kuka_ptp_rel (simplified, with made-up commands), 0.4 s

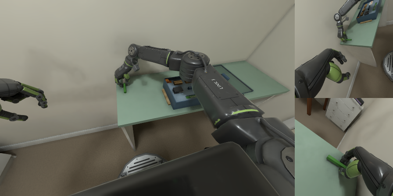R joints 88 13 -96 53 121 -61 -56, 581 2 815, 0 -3 -100, 5 100 -3, 14, tips 15 32 124, 24 61 125, 6 61 125, -10 41 62, -21 40 56. L joints 105 88 -74 127 111 -76 0, 340 281 1002, 0 -2 -100, -72 69 -1, 37, tips 15 -21 124, 24 -73 125, 6 -73 125, -10 -40 66, -22 -39 60. Torso joints 301. Base. Head -15 52. Camera 94 -18 1263, 59 -17 -79, -27 -96 0

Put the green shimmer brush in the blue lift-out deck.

R: PTP_REL {A1 4.99, A2 2.54, A3 0.75, A4 4.29, A5 0.21, A6 -2.31, A7 5.42}
R: GRIP(0.0)
L: PTP_REL {A1 0.06, A2 0.01, A3 0.05, A4 0.06, A5 0.03, A6 -0.05, A7 0.08}
L: GRIP(36.8)
